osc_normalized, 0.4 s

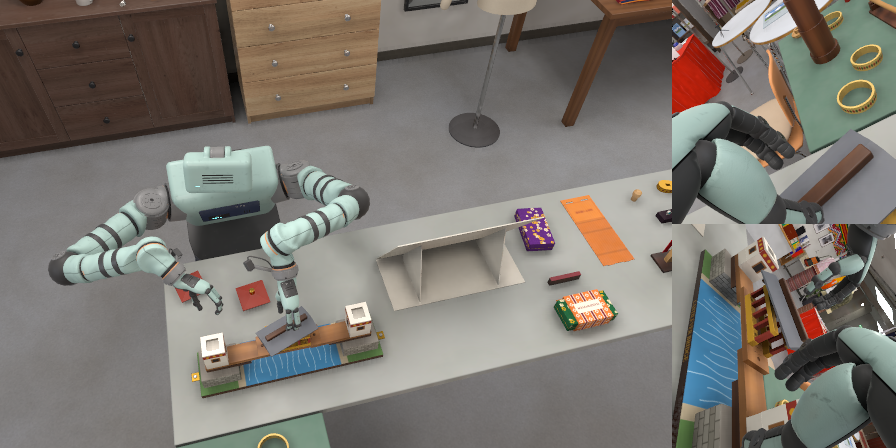R 575 -96 165, 37 12 -92, 49 82 30, 47, tips 13 10 105, 18 69 105, 3 69 105. L 681 89 213, 7 -17 -98, -97 -24 -2, 41, tips 13 -13 105, 18 -66 105, 3 -66 105. Base. Camera 1390 34 1445, -61 16 -78, 25 97 0

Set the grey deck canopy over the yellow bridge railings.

[0.000, -0.002, 0.000, 0.000, 0.000, 0.000, -0.17, 0.000, 0.000, 0.000, 0.000, 0.000, 0.000, 0.000, 0.000, 0.000, 0.008, -0.007, -0.039, 0.086, 0.068, 0.163, -0.03, 0.000, 0.000, 0.000, 0.000, 0.000, 0.000, 0.000, 0.000, 0.000, 0.000, 0.000, 0.000]
